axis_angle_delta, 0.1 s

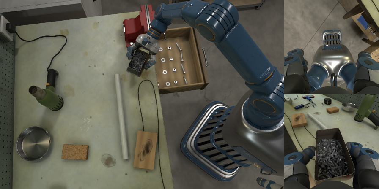R 153 -668 1024, 86 3 -51, 4 -100 0, 63, tips 0 -45 116, 16 37 117, -15 44 118. L 310 -2 1225, 0 0 -100, 0 -100 0, 115, tips 0 72 116, 15 -71 117, -15 -71 117. Camera 463 -396 1944, -20 -17 -96, -61 79 -1

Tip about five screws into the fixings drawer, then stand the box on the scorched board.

right position: -3.8 3.6 -0.2; rotation: 0.01 0.11 0.99 6.5; gripper: 4.8; thumb: 0.0 2.2 -0.6; index: 0.0 -2.1 -0.7; middle: 0.0 -0.9 -0.1
left position: 0.0 0.0 0.0; rotation: -0.82 -0.57 0.03 0.1
